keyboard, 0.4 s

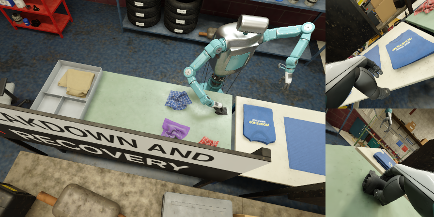R 594 1562 820, 29 96 -5, 95 -29 -14, 14, tips 15 39 121, 21 66 125, 4 69 124. L 1125 1362 971, 0 100 0, -13 0 99, 44, tips 15 -18 124, 21 -76 125, 4 -76 126. Base. Camera 1585, 4 89 46, 100 -5 0

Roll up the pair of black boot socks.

R> d4 x13 thumb 0 2 -1 index -1 -2 -1 middle 0 -1 0
